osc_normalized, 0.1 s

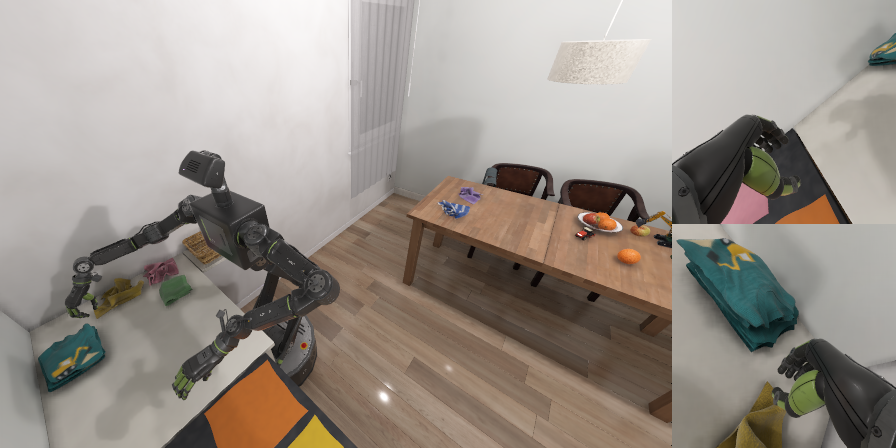R 558 -476 816, -7 -1 -100, 97 23 -7, 23, tips 16 31 123, 21 67 124, 4 69 125, -13 71 121, -27 73 109. L 444 292 931, 41 -11 -91, -88 22 -42, 51, tips 15 -14 125, 21 -80 125, 4 -80 126, -13 -80 122, -28 -83 110. Base. Camera 454 885 1774, -65 -49 -58, -59 81 -4

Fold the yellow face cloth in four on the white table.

[0.000, 0.000, 0.000, 0.000, 0.000, 0.000, 0.36, -0.003, -0.015, 0.006, 0.000, 0.000, 0.000, 0.000, 0.000, 0.000, 0.000, 0.000, 0.000, 0.000, 0.000, 0.000, 0.000, 0.000, 0.000, 0.000, 0.000, 0.000, -0.07, 0.000, 0.000, 0.000, 0.000, 0.000, 0.000, 0.000, 0.000, 0.000, 0.000, 0.000, 0.000, 0.000, 0.000, 0.000, 0.000, 0.000, 0.000]
